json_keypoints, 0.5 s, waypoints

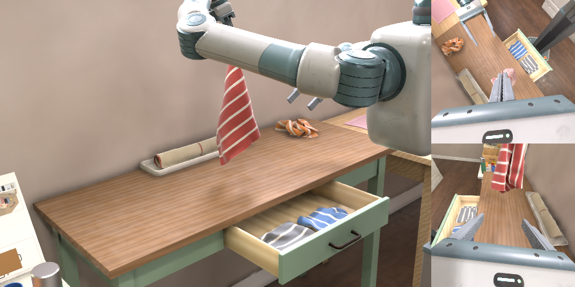R 612 -193 1108, 15 80 -58, 98 -18 -1, 109. L 654 64 1327, -18 -33 -93, -87 49 0, 2. Base. Camera -589 1182 1622, 73 -59 -34, -64 -77 -4
{"right": {"points": [594.4, -289.6, 1177.0, 548.5, -181.4, 1107.9, 675.4, -205.2, 1107.1]}, "left": {"points": [675.9, 102.7, 1438.3, 644.3, 69.0, 1327.0, 663.7, 58.2, 1327.0]}, "base": [0.0, 0.0, 0.000]}

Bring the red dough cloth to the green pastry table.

{"right": {"points": [594.4, -289.6, 1176.2, 549.0, -180.9, 1107.7, 675.9, -204.7, 1107.5]}, "left": {"points": [677.0, 102.4, 1438.0, 645.4, 68.3, 1326.9, 663.0, 57.8, 1327.0]}, "base": [-0.1, 0.0, 0.000]}
